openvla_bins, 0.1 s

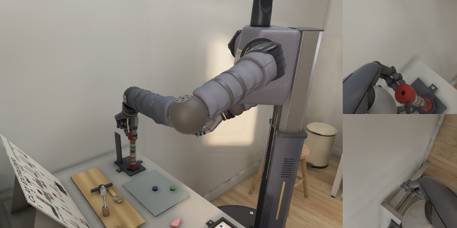R 124 39 1337, -97 -2 -25, -18 78 60, 96, tips 15 -12 123, 21 106 124, 4 106 125, -13 107 122, -28 104 102. L -163 84 1041, 0 92 38, 46 34 -82, 35, tips 19 -21 124, 24 -73 125, 5 -69 125, -10 -42 56, -22 -42 51. Base. Camera 638, 0 -93 -38

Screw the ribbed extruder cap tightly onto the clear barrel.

128 128 128 128 128 128 255 128 128 128 128 128 128 128 128 128 128 128 128 128 128 128 128 126 127 128 128 128 126 127 130 128 128 128 128 128 126 128 128 128 130 128 128 129 128 128 128
